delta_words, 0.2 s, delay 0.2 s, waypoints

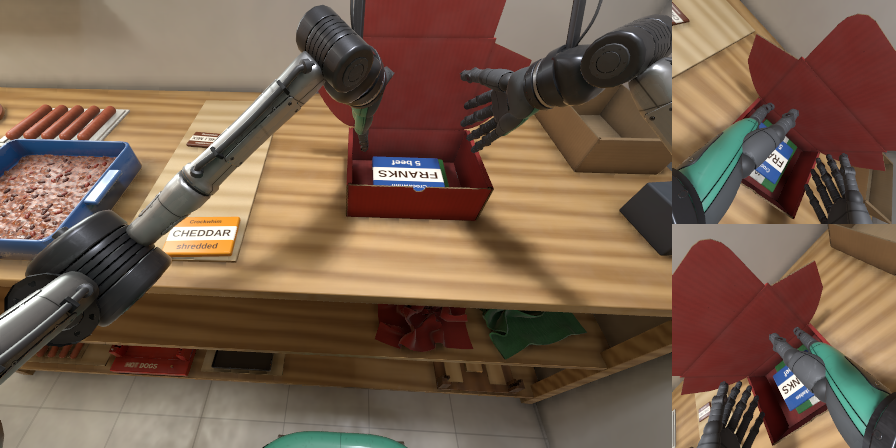R 169 251 450, -85 43 30, 51 58 63, 47, tips 69 88 87, 34 146 93, 6 154 102, -23 148 93, -49 122 85. L 123 250 448, 88 42 23, 46 -58 -67, 48, tips 69 -88 87, 34 -146 93, 5 -156 99, -23 -146 96, -49 -122 85. Base. Head 3 43. Camera 1288, 0 77 64, 100 1 0

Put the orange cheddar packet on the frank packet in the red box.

R right 2 up 16 tipleft 1 close 1t500500500i500500501m500503495r500500500l499501498 L left 2 up 16 tipright 1 close 1t499500501m500499499r500498498l499498497 B500500500
